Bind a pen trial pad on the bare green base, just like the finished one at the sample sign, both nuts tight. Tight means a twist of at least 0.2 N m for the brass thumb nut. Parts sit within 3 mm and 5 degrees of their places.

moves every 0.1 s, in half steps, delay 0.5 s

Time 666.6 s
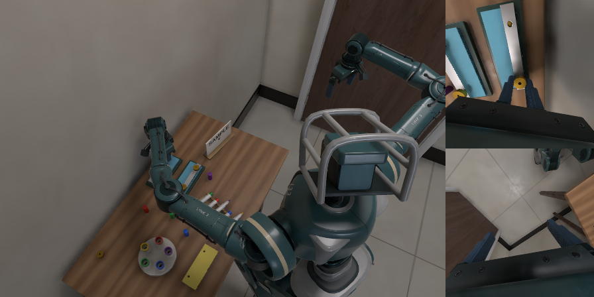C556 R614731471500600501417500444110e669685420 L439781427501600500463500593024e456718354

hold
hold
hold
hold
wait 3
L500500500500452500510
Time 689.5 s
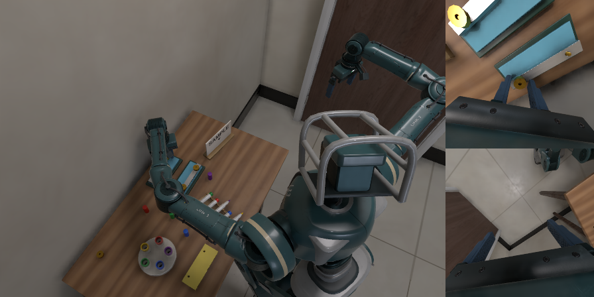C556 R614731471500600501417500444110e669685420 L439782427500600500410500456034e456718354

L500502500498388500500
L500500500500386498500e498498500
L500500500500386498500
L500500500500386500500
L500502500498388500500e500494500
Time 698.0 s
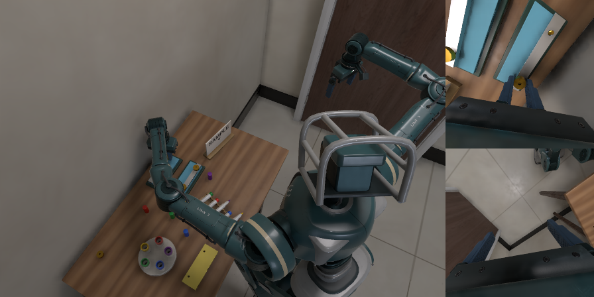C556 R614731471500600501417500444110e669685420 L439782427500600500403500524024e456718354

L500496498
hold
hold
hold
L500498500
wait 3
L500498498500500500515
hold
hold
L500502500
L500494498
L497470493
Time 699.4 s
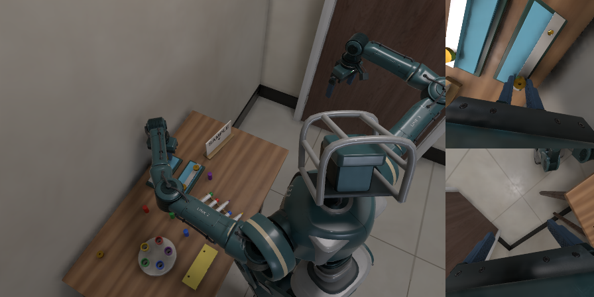C556 R614731471500600501417500444110e669685420 L439782427500600500403500524025e456718354

L487452476500496500500
L468452443500488500500
L449466411500476500500
L440482398500454498500e460484401
L441496392500438498500
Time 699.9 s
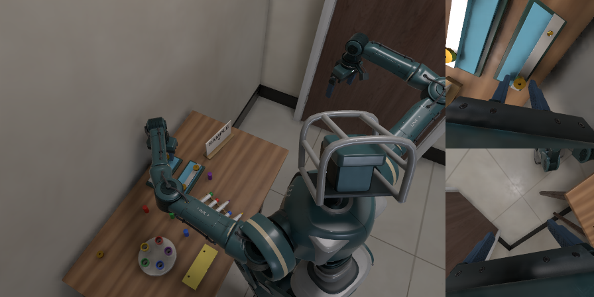C556 R614731471500600501417500444110e669685420 L439780427500600500403500524039e455717353

L439500392500432500500
L437500392498430500500
L439500392498430498500
L439500392500432498500
L439500392500432500500e499498423
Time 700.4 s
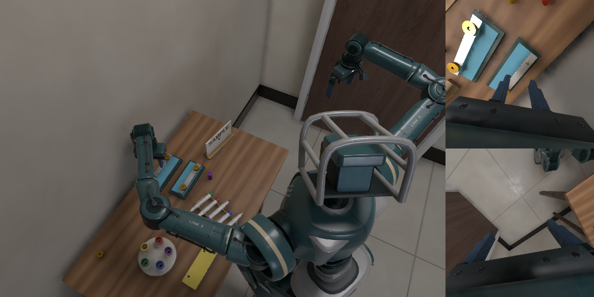C556 R614731471500600501417500444110e669685420 L425771404500600500400500491039e445712331

L439500392498432500500e505500428
L439500392500432500500e506502436
L438502390500432500500
L439502392500432500500
L439506394498434500500
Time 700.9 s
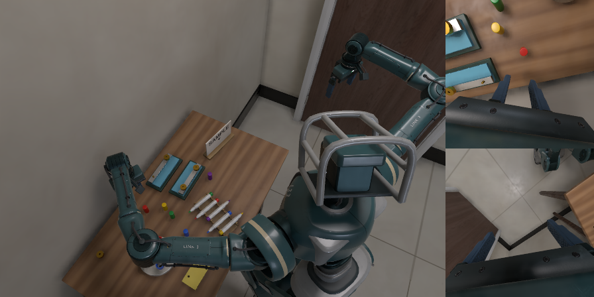C556 R614731471500600501417500444110e669685420 L410771377500600500423501437039e443713306

L441514396498442500500
L451524412500456500500
L468536443500478500500
L484536471
L493522491
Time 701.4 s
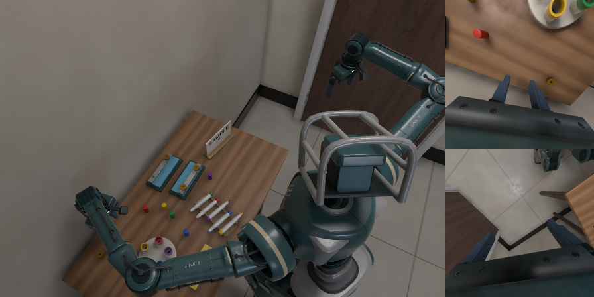C556 R614731471500600501417500444110e669685420 L391771344500600500483500401039e445715291

L498506498
L500500500500500502500
hold
hold
hold
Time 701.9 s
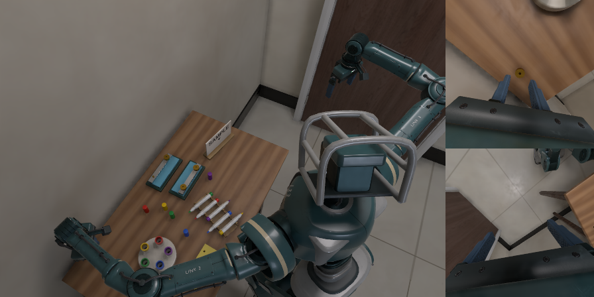C556 R614731471500600501417500444110e669685420 L384779330501600500504500400039e446717288

hold
L500500502
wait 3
L502522502500506500500
L502542502500510500500
L502548500500508500500
L504542501500506500500
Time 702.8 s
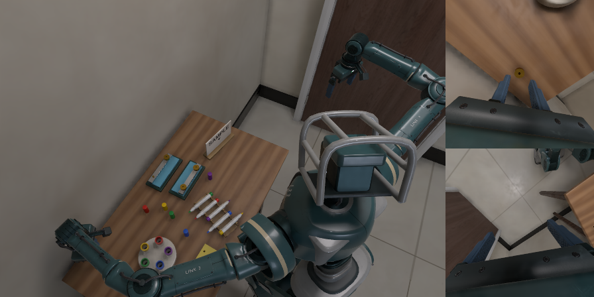C556 R614731471500600501417500444110e669685420 L383779331500600500504500400039e446717288

L502526500
L500510500
hold
hold
hold
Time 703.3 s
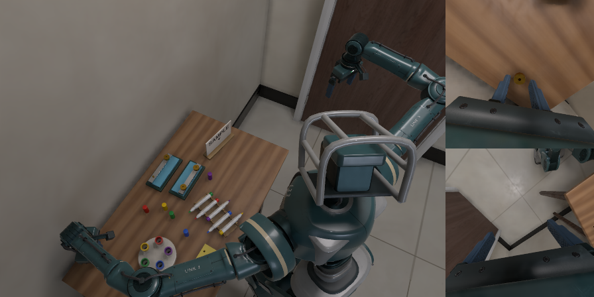C556 R614731471500600501417500444110e669685420 L384788331500600500498500400039e445720289

hold
L500498500500500500474
hold
L500500500
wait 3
L500488500
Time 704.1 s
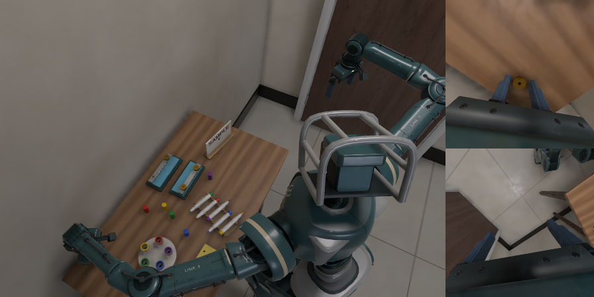C556 R614731471500600501417500444110e669685420 L384789331500600500497500400033e445720289

L500464500
Re500500500 L506438511500496500500e501478494
L518420531500486498500
L534426556500470498500
L550456584500450500500
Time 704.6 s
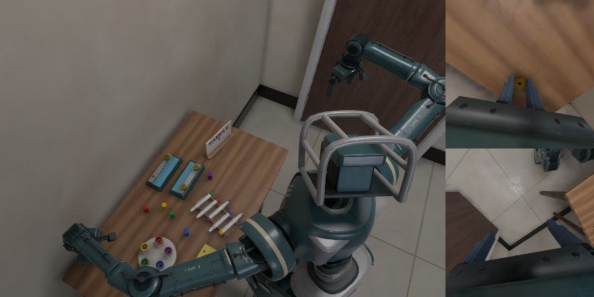C556 R614731471500600501417500444110e669685420 L384788331500600500497500400024e445720289

L560482602500438500500
L563494608500434498500
L563498608500434498500
L565500609500434498500e491490559
L565502607502434498500e493486564
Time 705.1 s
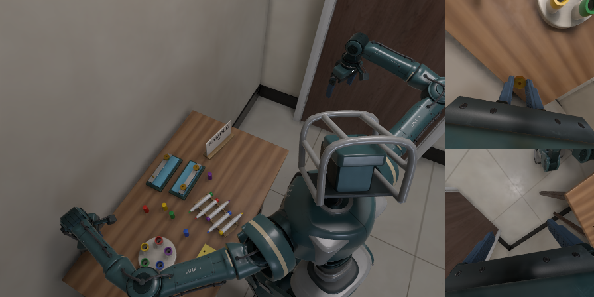C556 R614731471500600501417500444110e669685420 L391772343500600500520500402024e445715290

L563500606502432500500
L561502604500436500500
L561508604500440500500
L552518587502456500500
L534528558502478500500
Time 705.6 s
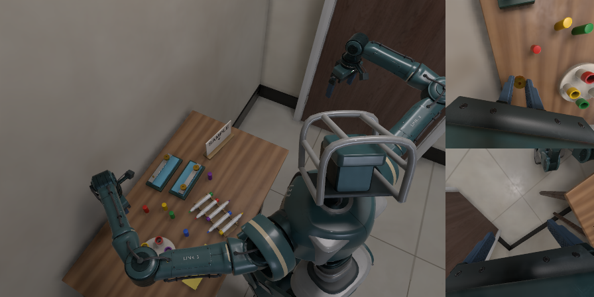C556 R614731471500600501417500444110e669685420 L410771375500600500577500436024e443713305

L516526531
L506514511
hold
hold
hold
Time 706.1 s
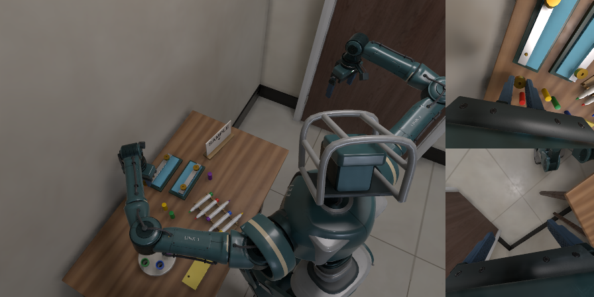C556 R614731471500600501417500444110e669685420 L424776397500600500596500470024e443714323

L500500502
L501500504e501494508
L503500509e502490510
L502500510e502494512
L502502510e502500512
L502502510e502502512
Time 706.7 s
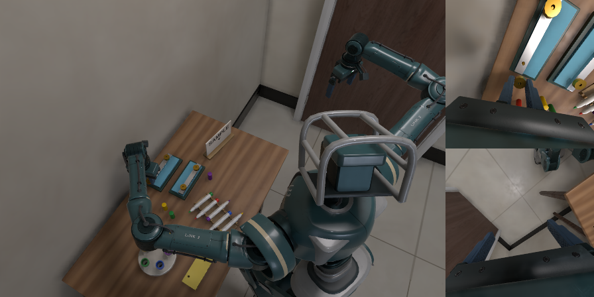C556 R614731471500600501417500444110e669685420 L424777397500600500596500470024e444715325

L504500511e500506512
L504500511e500504512
L502504510e502502512
L502504510e502502512
L504500511
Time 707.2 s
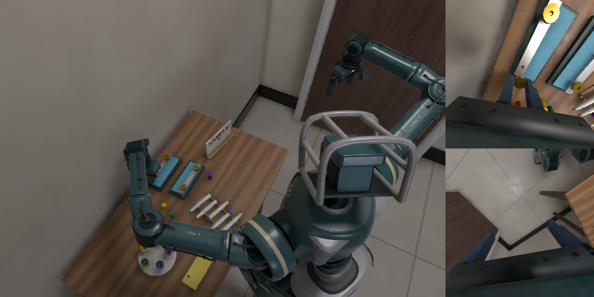C556 R614731471500600501417500444110e669686420 L425778400500600500596500470024e444714328

L504500511
L502502510
L502502510498500500500
L503504509
L501508504
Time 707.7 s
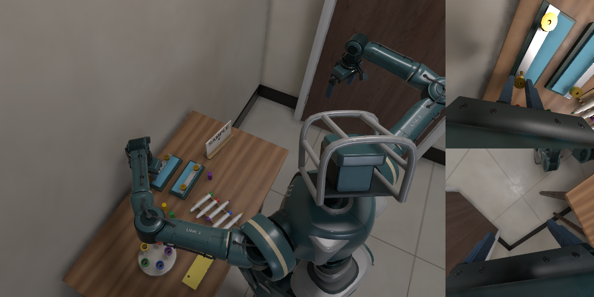C556 R614731471500600501417500444110e669685420 L426778403500600500595500470024e445714330

L500510500
L500510500
L500508500
hold
hold
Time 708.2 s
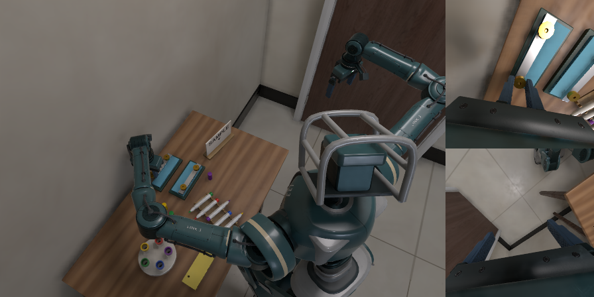C556 R614731471500600501417500444110e669685420 L426779405500600499595500470024e446715333

L500502500500544500500
L500502500500590500500
L500502500500608500500e500500500
L500502500500608500500
L500502500500610500500
